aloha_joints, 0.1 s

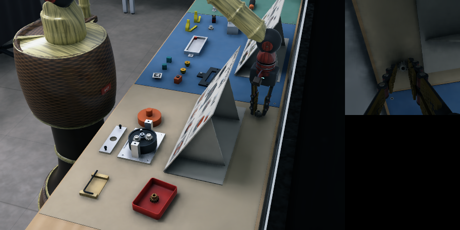R joints -12 58 19 50 0 53 -82, 789 170 33, -1 0 -100, -100 -8 1, 26. Torso joints 281. Base. Camera 1148 -1044 933, -41 68 -60, 86 51 -2
[-0.218, 1.020, 0.338, 0.864, 0.007, 0.918, -1.434, 0.20, 0.281, 0.000, 0.000, 0.000]

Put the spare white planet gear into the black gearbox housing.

[-0.217, 1.019, 0.338, 0.864, 0.007, 0.916, -1.435, 0.07, 0.281, 0.000, 0.000, 0.000]
